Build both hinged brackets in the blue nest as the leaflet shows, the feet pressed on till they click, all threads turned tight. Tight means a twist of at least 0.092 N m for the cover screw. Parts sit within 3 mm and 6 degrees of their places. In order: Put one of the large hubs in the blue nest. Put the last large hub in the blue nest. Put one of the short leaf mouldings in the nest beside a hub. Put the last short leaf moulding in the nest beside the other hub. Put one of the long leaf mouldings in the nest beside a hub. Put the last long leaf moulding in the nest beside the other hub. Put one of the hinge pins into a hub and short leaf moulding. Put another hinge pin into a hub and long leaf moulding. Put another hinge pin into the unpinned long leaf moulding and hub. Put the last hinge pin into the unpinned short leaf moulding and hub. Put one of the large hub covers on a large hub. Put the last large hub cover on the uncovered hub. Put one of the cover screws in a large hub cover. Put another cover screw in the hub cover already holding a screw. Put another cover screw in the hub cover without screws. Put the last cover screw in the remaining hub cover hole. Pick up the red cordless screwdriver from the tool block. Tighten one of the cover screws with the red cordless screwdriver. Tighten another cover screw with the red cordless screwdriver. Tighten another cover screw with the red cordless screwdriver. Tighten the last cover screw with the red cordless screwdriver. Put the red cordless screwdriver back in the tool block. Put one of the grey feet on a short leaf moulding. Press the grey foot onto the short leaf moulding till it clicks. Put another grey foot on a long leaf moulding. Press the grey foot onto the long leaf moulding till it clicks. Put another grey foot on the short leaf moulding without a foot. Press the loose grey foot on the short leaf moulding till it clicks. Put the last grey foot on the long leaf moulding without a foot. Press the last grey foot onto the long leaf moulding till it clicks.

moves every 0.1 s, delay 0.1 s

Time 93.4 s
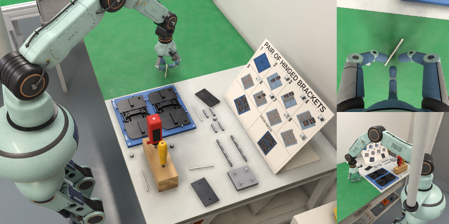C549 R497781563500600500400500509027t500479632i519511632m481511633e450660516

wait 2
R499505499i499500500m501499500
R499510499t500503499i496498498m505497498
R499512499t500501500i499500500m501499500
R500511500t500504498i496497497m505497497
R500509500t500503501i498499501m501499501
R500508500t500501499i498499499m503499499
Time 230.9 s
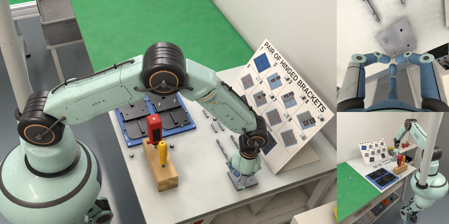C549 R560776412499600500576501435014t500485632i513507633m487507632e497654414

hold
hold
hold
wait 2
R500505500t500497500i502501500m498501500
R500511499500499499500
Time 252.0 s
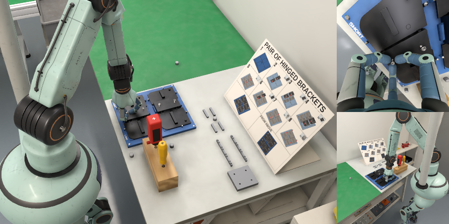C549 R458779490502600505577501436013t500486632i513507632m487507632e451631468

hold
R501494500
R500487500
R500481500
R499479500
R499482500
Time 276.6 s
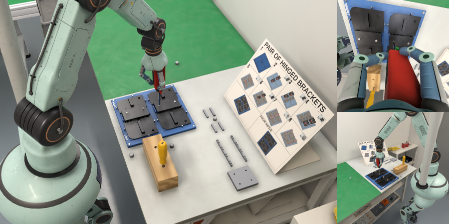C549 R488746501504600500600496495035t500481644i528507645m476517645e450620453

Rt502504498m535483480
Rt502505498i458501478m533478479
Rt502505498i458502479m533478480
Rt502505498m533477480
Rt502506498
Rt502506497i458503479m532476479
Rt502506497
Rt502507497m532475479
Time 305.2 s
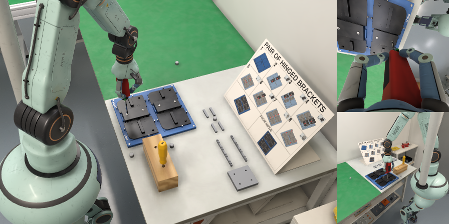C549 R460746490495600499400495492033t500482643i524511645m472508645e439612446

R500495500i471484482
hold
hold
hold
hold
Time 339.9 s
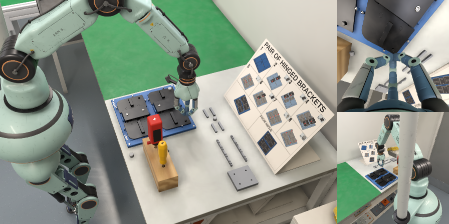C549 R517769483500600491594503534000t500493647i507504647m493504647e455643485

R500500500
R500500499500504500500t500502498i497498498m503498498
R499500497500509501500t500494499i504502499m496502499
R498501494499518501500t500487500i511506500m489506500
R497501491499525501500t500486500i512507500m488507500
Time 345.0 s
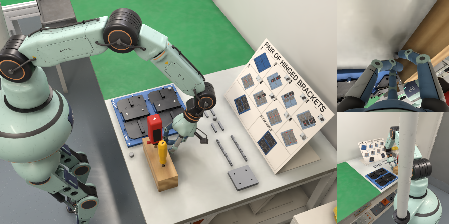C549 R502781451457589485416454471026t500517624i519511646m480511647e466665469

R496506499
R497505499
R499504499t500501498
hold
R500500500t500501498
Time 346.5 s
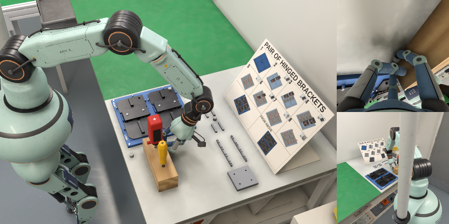C549 R500784450457589485416454471024t500522617i516509649m483510649e467666469

hold
hold
hold
hold
R503501501
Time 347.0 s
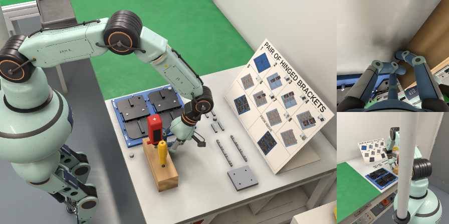C549 R500784450457589485416454471023t500522619i514509648m483510649e467666469

R507500502
R508499503
R509498502i498499499m502498499
R512499501m502498499
R517500500500501500500t500500499
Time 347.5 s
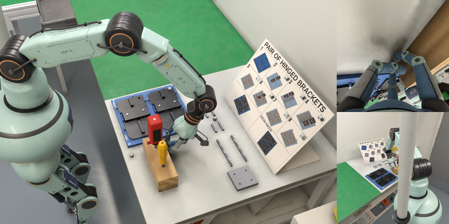C549 R504783451457589485416454471020t500522619i513508648m485508648e468669470

R521500499500502500500i498499500
R525500499500502499500m503499500
R526500499500502499500i497498499
R525501500500502500500t500499501m503498499
R521501500500502500500
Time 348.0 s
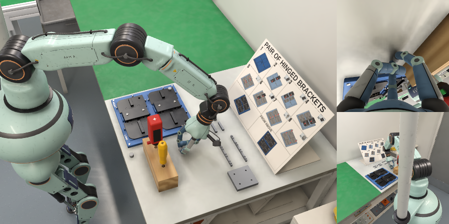C549 R515783451457589487415455473019t500522618i513507648m486506649e470678469

R516501500i496499499
R511501500500501500500
R507502501
R505502501
R505503501t500501499m503498499
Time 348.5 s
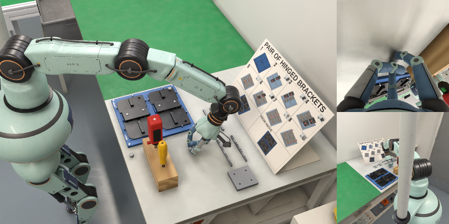C549 R523784451456589488414454476017t500521619i512506648m486506648e472692468

Rt500501500i496498499
R501502501t500500501m503495498
Rm502495498
Rt500500499i497497498
Rt500500499m502497499
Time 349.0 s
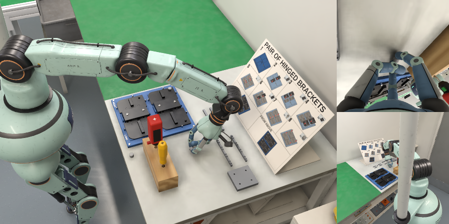C549 R524784451456589488414454476018t500521620i512508649m486507648e472694468

Ri503502500m497502500
hold
Rt500500501i503502500
Rm497501500
Ri503501500m496500500
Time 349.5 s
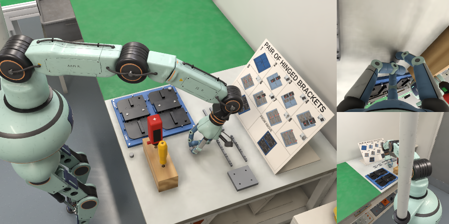C549 R524784451456589488414455476021t500521619i513509648m484509648e472694469

R500501500t500500499i504501500
hold
Ri506503502m494503502
Ri506504502m493503502
Rt500500501i506504502m493503502
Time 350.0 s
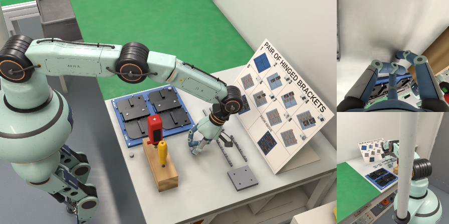C549 R524784451456589488414455475027t500521618i518511648m481510648e472694469

Ri506503501m493503502
Ri503501501m493503502
Rt500500499i500499500
R500497500m497500501
R500490500i498499499m500498499
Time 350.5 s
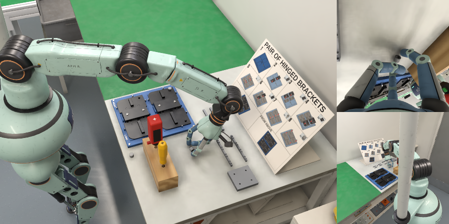C549 R524784451456589488414455475037t500521619i524514650m473514650e472694469

R500480500i500500499m501499499
R500472500t500500501i503502499m500502499
R500472500i503502499m500503499
R500477500
R500485500t500500499m500501499
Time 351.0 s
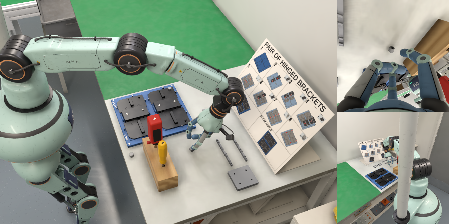C549 R524772451457589488414455475037t500521619i525515649m474515649e471683469

Ri500500499m500500499
Ri500500499m501500499
R500500500m501499499
Rt500500501i500500499m501499499
B500499500
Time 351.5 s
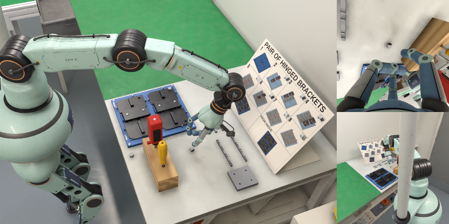C549 R524769451456589488414455475037t500521618i525515647m475515647e471682469

B500493500
Rt500500499 B500486501
B499478501
B499473501
B499469501
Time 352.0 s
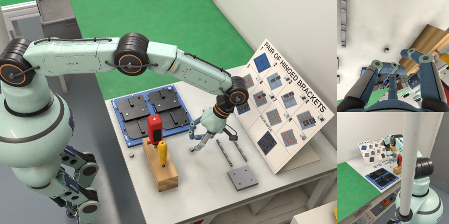C549 R527769444456589488414455475036t500522618i525515647m475514647e474682461

Rt500500501 B499468501
B499470501
Rt500500501 B499473501
Rt500500499 B499479501
B499486500
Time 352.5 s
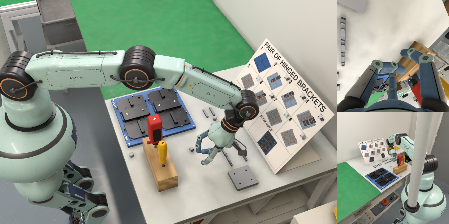C549 R532770429456589488415455475036t500522619i525515647m475514647e478682447

B500493500
hold
Rt500500501
Rt500500502
hold
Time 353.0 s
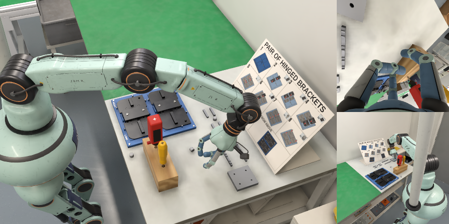C549 R532769428456589487414455475036t500521619i525515647m475514647e479682445

Rt500500499
Rt500500499
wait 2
Rt500500501
hold
R499500502501497499500
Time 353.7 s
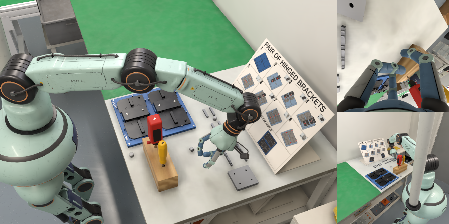C549 R533769428456589487414455475036t500521619i525515647m475514647e479682445

R497500505502492498500t500500499
R495500509503485496500
R492501512504479494500
R491500514503475494500
R490500515503473494500t500500501
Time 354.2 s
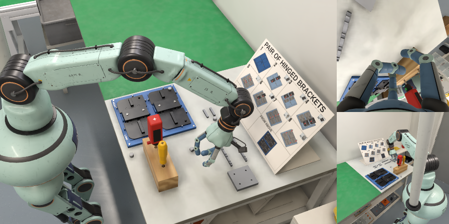C549 R530770432466592482421462452036t500522618i525515647m475514647e475666450

R490501516502472495500
R490501516501471495500
R490501516500471496500t500500499
R490501516498471496500
R491501516497471497500
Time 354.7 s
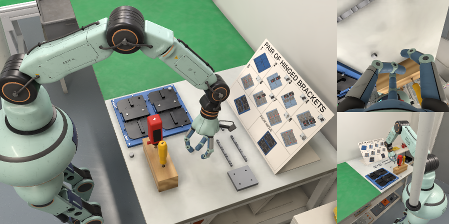C549 R526771440487595471454468417036t500522619i525515647m475514647e468651459

R491501516496471498500
R491501514494472498500t500500501
R491502513493472499500
R492502513492472500500
R492502512490472500500t500500499
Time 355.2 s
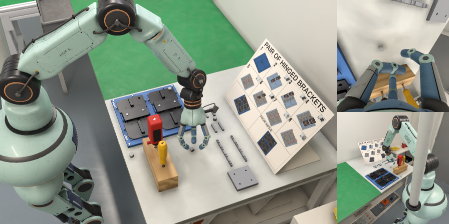C549 R521771448509591460502460408036t500522619i525515647m475514647e463644467

R493502510489473500500
R494503510488474501500
R493506513490479501500
R491509516493486501500t500500501
R493511512
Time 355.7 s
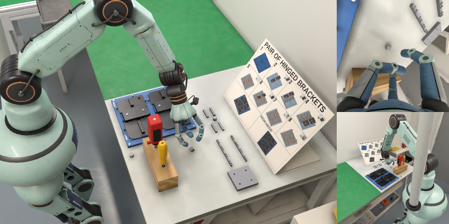C549 R518773454528583453540445427036t500522618i525515647m475514647e461644475

R497513505499498500500
R499510501t500500499
R500504500
hold
hold
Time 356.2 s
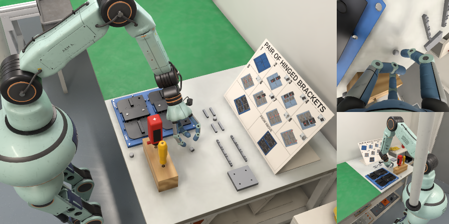C549 R516778457530583452543444430037t500522618i525515647m475514647e462647477

Rt500500501
hold
hold
Rt500500499
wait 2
R502506496500501500500
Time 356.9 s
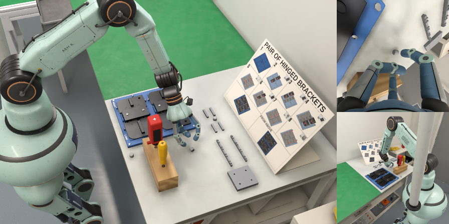C549 R517778456530583452543444430037t500522618i525515647m475514647e462646477

R505512493t500500501
R506513492t500499502
R504511493
R503509495t500500499
R503508496
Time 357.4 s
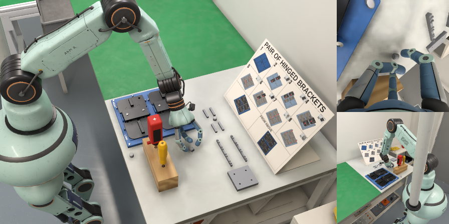C549 R519783453529583452543444429036t500521620i525515647m475514647e466651475

hold
hold
Rt500500501
Rt500500502
hold
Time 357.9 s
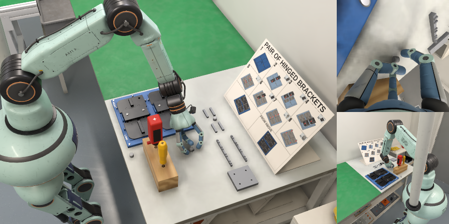C549 R519785452529583452543444429036t500521619i525515647m475514647e467653475

Rt500500499
R500499500t500500499
Rt500500499
hold
Rt500500501
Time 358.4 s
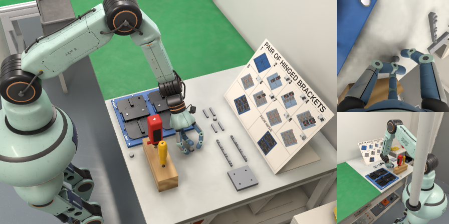C549 R519784452529583452543444429036t500522619i525515647m475514647e467652475

hold
hold
Rt500500499
Ri497498501m503499501
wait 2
Rt500500501i497498501m503498501
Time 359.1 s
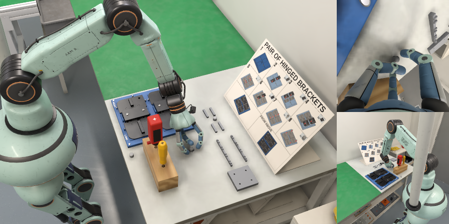C549 R519784452529583452543444429034t500522618i523514648m477513648e467652475

hold
Ri497498500m503498500
Rt500500499i496498500m504498500
Ri496498499m505497499
Ri496498499
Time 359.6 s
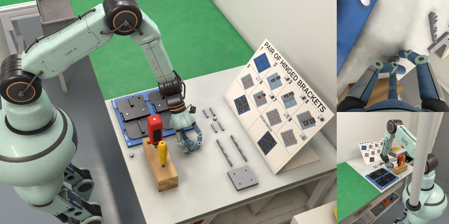C549 R519784452529583452543444429027t500522619i519511648m481511648e467652475

Ri495497499m505497499
Rt500500501m505497498
Ri496498499m505497498
Ri496498499m506496498
R500500500t500500499i495497498m505497498
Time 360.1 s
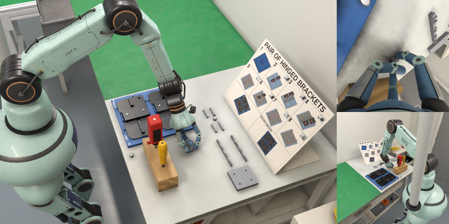C549 R519784452529583452543444429021t500522619i515508648m486508647e467652475

R500496500m505497498
R500491500i494497497m506497497
R500487500i493498497m507498497
R500485500t500500501i492500497m508499497
R500487499504501503500i492501497m508501497
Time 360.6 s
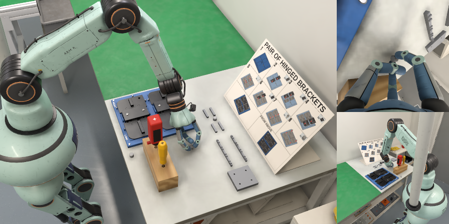C549 R519780452529583452543444429018t500522618i514506647m487506647e464648474

R500491498509501506500
R501495497513500508500t500500499i492501497m508501497
R501497497516500510500
R502498497517500510500
R502499498517500510500
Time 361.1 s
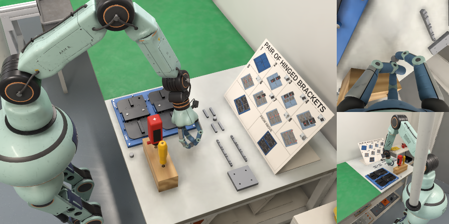C549 R519777452518594470548465419019t500522618i513508647m487508647e463643464

R501499498517500511500
R501500498517500511500
R502500498518500510500
R502500498518500510500
R501500498518500511500
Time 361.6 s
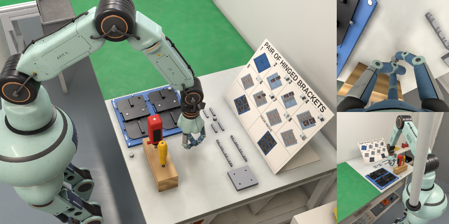C549 R520776451500600500551500414019t500522618i513508647m487508647e466646453

R501501498518500511500
R502501498518500510500
R501501497518500510500
R501501497517500510500
R501501497517500510500
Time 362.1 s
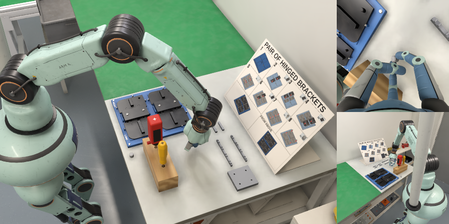C549 R520776451483594529548534419019t500522618i513508647m487508647e470655444

R501501498517500510500
R501502498517500510500
R501502498515500509500
R501503498513500508500
R500505498509500506500
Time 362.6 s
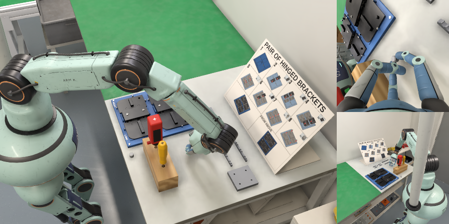C549 R520776451466575557539566436019t500522618i513508647m487508647e476676433

R500506499505500503500
R500504500
R500502500
hold
hold
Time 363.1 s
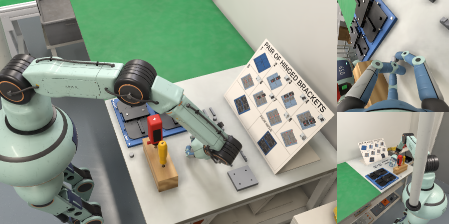C549 R520778450463570562536572440019t500522618i513508647m487508647e477681432

hold
hold
hold
R500503500
R500506500
R500507500
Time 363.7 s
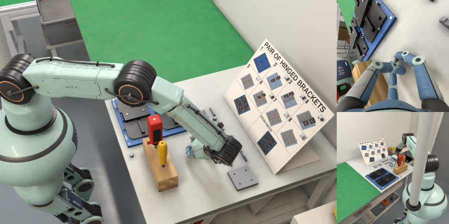C549 R520779450463570562536572440019t500522618i513508647m487508647e477682432

R500507500
hold
hold
hold
hold
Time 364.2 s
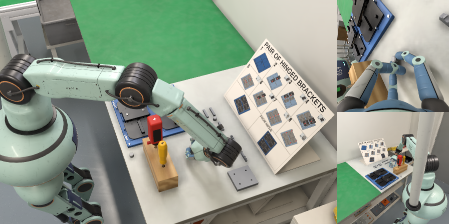C549 R520781450463570562536572440019t500522618i513508647m487508647e477684431

Rt500500499i503502500m497502500
hold
hold
Rt500500501i503502500m497502500
Rt500500502
Ri503502499m497501499
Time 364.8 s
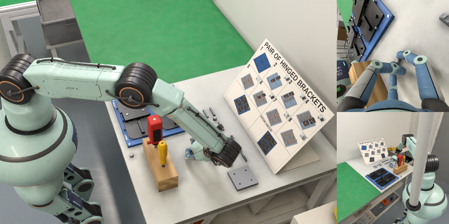C549 R520781450463570562536572440025t500522618i517510647m483510647e477684431

Ri503501499m497501499
Rt500500499i503501500
Ri504502500m496502500
Ri504503501m496502501
Ri504503500m496503500
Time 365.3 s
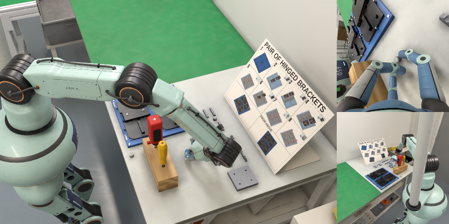C549 R520781450463570562536572440031t500522618i521512646m479512646e477684431

Rt500500501m497502500
Rt500499502m498501500
R502496497
R504492493t500500498
R506490490t500500498
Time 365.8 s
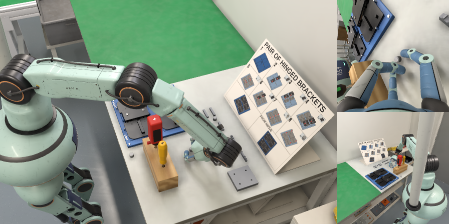C549 R521780450463570562536572440036t500521620i525514646m476514646e477683431

R506489490
R505490492
R504492494t500500501
R502497497t500500502
hold
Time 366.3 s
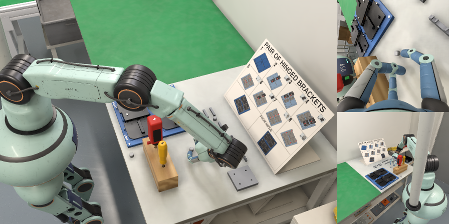C549 R523775445464570562536572440036t500521618i525515646m476514646e476684429

R500500500t500500498
Rt500500498
R500499500t500485514i494496500m505497500
R500492500t500460529
R500486500500499500500t500466524i495497500
